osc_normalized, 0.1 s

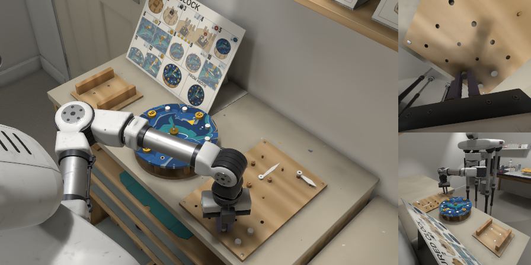R 606 -113 21, 0 -1 -100, 64 -77 0, 13. Base. Camera 23 -420 1020, 58 39 -72, 57 -82 2

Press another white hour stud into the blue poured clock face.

[0.046, 0.099, 0.041, 0.000, 0.000, 0.000, 0.89, 0.000, 0.000, 0.000]
